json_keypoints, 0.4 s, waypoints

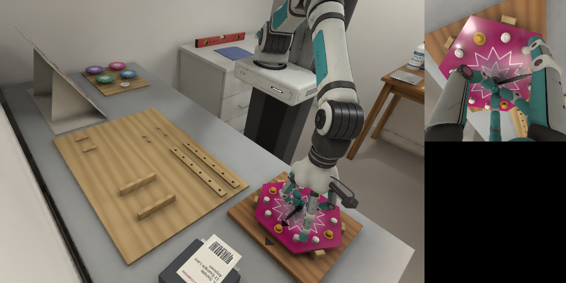R 495 491 879, 0 0 -100, 32 -95 0, 17, tips 0 -17 131, 91 -29 145, 9 13 132, -10 14 132, -91 -30 144. Base. Camera 975 635 1378, -56 -57 -60, -75 65 8
{"arm": {"points": [495.2, 491.2, 999.5, 489.2, 509.2, 879.5, 501.1, 473.7, 879.5], "thumb": [0.0, -17.3, 131.4], "index": [91.1, -29.2, 144.7], "middle": [9.3, 13.1, 132.0], "ring": [-9.8, 13.7, 131.7], "little": [-91.0, -29.6, 144.2]}, "base": [0.0, 0.0, 0.000]}

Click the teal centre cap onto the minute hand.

{"arm": {"points": [495.1, 491.0, 1014.2, 484.1, 524.2, 894.3, 506.0, 458.5, 894.1], "thumb": [0.0, -31.9, 132.7], "index": [111.2, -35.7, 130.3], "middle": [19.8, 27.1, 133.2], "ring": [-19.8, 27.1, 133.4], "little": [-110.1, -35.4, 131.8]}, "base": [-0.1, 0.1, 0.000]}
